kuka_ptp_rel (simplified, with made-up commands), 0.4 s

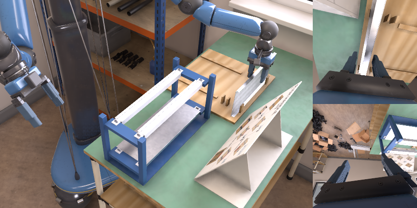R joints 16 26 113 28 -110 -41, 606 -261 365, 51 31 -80, -64 76 -11, 94. L joints 41 44 43 0 -86 73, 531 603 122, 0 0 -100, -91 -41 0, 46. Torso joints 832. Camera 1384 -329 1070, -64 34 -68, 46 89 1

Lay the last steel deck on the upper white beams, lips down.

L: PTP_REL {A1 0.00, A2 -0.17, A3 0.17, A4 -0.01, A5 -0.03, A6 -0.01}
L: GRIP(5.6)
